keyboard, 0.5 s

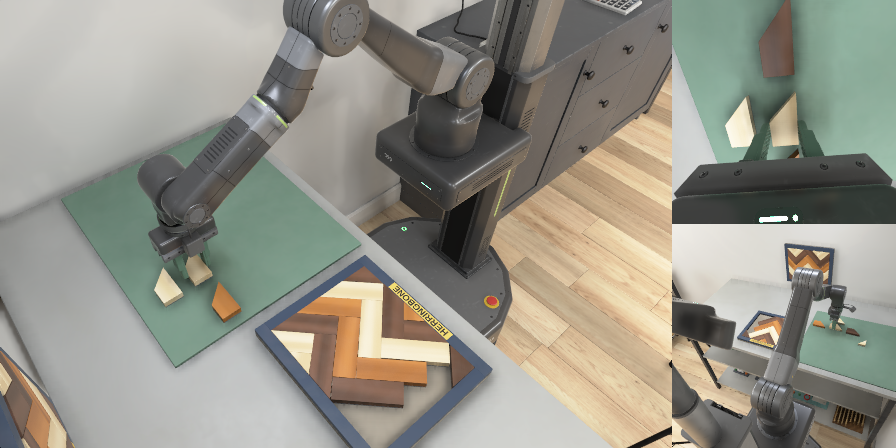R -277 816 624, 0 100 0, 77 0 64, 38. Base. Camera 855, 0 74 67, 100 0 0

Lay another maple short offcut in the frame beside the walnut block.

> d53 r36 s48 q7 x9
